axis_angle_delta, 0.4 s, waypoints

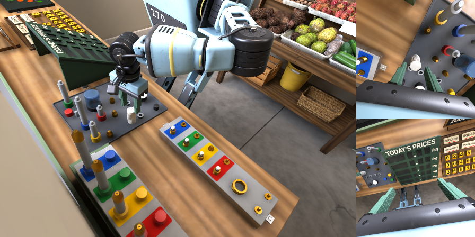R 438 -193 374, 0 0 -100, 0 -100 0, 110. L 474 251 83, 0 0 -100, 25 -97 0, 46. Base. Camera 739 676 575, -53 -43 -73, -72 68 12

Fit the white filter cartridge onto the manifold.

right position: 0.0 0.0 0.0
left position: 0.0 0.1 -3.7; rotation: -0.29 -0.89 -0.36 0.1
base: 0.0 0.0 0.0
